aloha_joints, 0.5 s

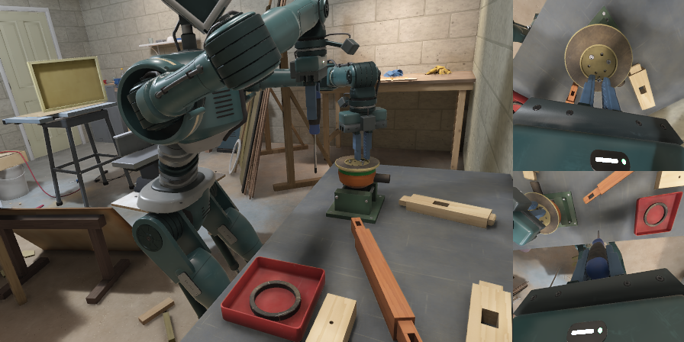R joints 108 33 -81 113 -68 101 -93, 358 -91 1078, 0 0 -100, -6 -100 0, 27. L joints 85 23 -83 94 85 -96 4, 462 56 928, 1 1 -100, 92 39 1, 14. Torso joints 360. Base. Camera 468 -843 1227, -31 89 -34, 95 29 -10
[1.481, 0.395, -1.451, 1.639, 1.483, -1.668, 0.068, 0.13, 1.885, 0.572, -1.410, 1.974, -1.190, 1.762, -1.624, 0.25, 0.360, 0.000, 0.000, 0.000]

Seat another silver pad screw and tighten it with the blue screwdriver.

[1.468, 0.405, -1.458, 1.643, 1.471, -1.656, 0.062, 0.13, 1.885, 0.572, -1.410, 1.973, -1.189, 1.763, -1.624, 0.00, 0.360, 0.000, 0.000, 0.000]
